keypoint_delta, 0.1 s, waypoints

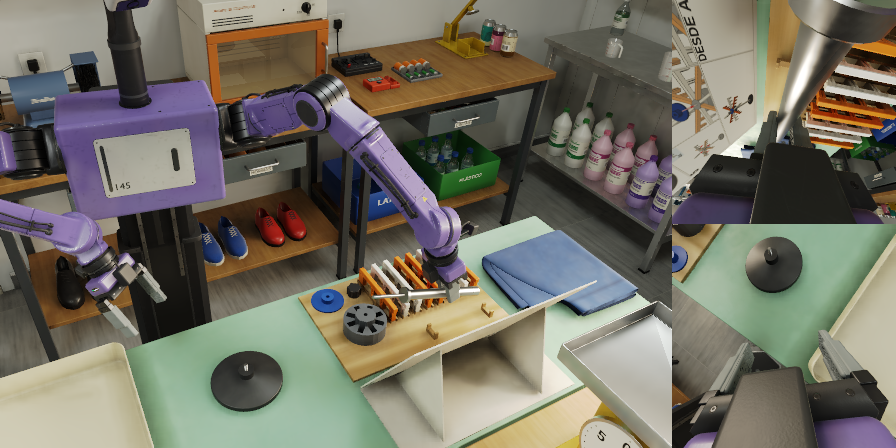R -362 876 848, 53 83 -17, -32 1 -95, 94. L 281 884 946, 28 95 14, -47 1 89, 21. Base. Camera 1006, 2 60 80, 100 -3 0

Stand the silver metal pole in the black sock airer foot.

R500500501501500498500500499 L432468482386504417366504455 B500500501
